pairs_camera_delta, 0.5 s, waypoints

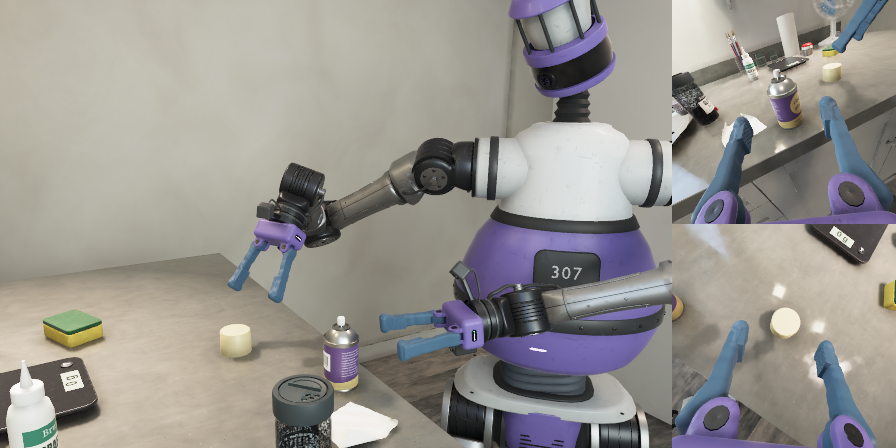R -140 111 935, -37 88 -31, -80 -13 59, 84. L 93 169 813, -98 14 -15, -18 -21 96, 84. Camera 415, 0 -98 -22

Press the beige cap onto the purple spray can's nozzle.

R: position x=-18 y=+43 z=-9 | L: position x=-44 y=+21 z=-4 rotation rx=+0.0 ry=-0.5 rz=-0.1
